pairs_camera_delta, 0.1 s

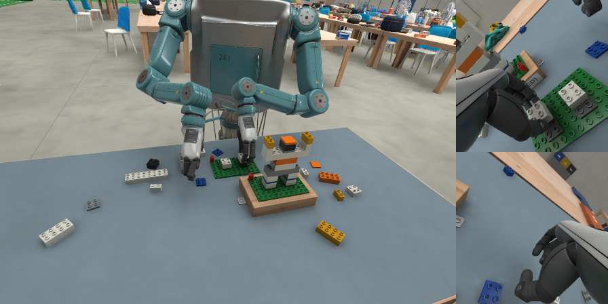R -99 64 689, -6 82 57, -11 56 -82, 17, tips 17 25 107, 17 69 107, 6 44 74. L 56 12 817, -5 82 58, -28 -57 77, 25, tips 17 -26 124, 24 -67 125, 6 -67 125. Base. Camera 524, 6 -82 -57

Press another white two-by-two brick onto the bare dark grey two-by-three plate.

R: position x=+0 y=+0 z=+0 grip=+1 thumb thumb_x=+0 thumb_y=+0 thumb_z=+0 index index_x=+0 index_y=+1 index_z=+0 middle middle_x=+0 middle_y=+0 middle_z=+0 | L: position x=+0 y=+2 z=+2 rotation rx=+0.0 ry=+0.4 rz=+0.3 grip=-15 thumb thumb_x=+4 thumb_y=-29 thumb_z=-11 index index_x=-2 index_y=+16 index_z=-5 middle middle_x=+0 middle_y=+13 middle_z=-5
